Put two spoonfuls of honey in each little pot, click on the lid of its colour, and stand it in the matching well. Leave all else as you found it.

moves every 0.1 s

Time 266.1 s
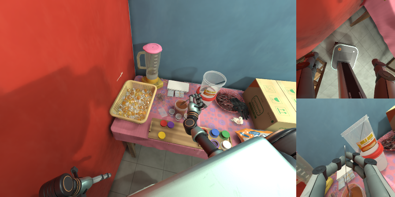C552 R574664382535505593577555467000t500493645i512506646m488506645e575629258 L435684265515598512583481552126t500575645i512426647m488426647e458625185

R503509498501500503500
R507521497502499507500
R507531497503499509500
R506535497503500509500i500480488m500481490
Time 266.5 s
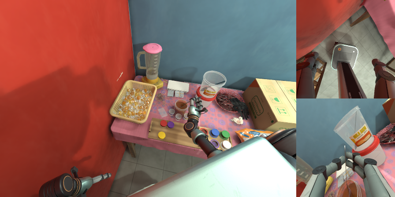C552 R576674382534506594572563470000t500493645i512506646m488506645e573629260 L435684265515598512583481552126t500575645i512426647m488426647e458625185

R500531499502501506500
R494525501500500504500
R493515501500500503500
R496507500
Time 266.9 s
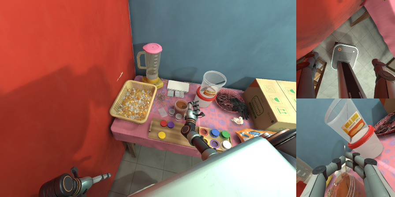C552 R575683382534507594568567470000t500493645i512506645m488506645e568630265 L435684265515598512583481552126t500575645i512426647m488426647e458625185

R500503499501500503500
R504501498502500506500
R510500496503500512500
R514500495505500519500
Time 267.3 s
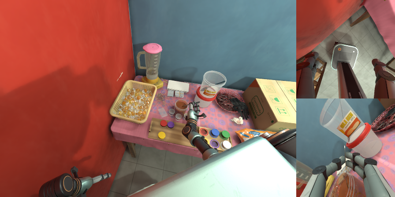C552 R577684381533508594559576473000t500493645i512506645m488506646e568630266 L435684265515598512583481552126t500575645i512426647m488426647e458625185

R519504493508500528500
R521508493510500535500
R518508493510500535500
R511504495508500529500
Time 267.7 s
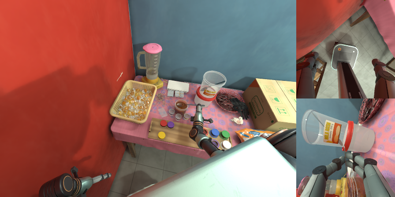C552 R584687379529510595518597485000t500493645i512506645m488506646e574628265 L435684265515598512583481552126t500575645i512426647m488426647e458625185

R504501494506500521500
R499500492504500514500
R497496492502500507500
R497491494
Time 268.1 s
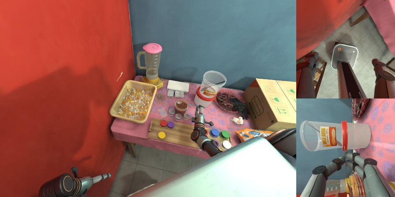C552 R584687376527510596500599489000t500493645i512506645m488506646e576628262 L435684265515598512583481552126t500575645i512426647m488426647e458625185

R498488495
R499488497
R499489498
R499488499501499500500
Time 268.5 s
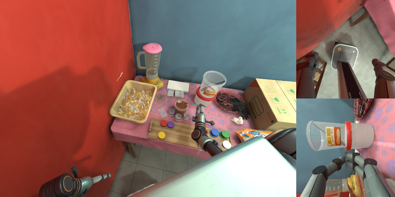C552 R584682376527510596501599489000t500493645i512506645m488506646e579627258 L435684265515598512583481552126t500575645i512426647m488426647e458625185

R500488499
R501488499
R501488500500499500500i500481490
R501488501
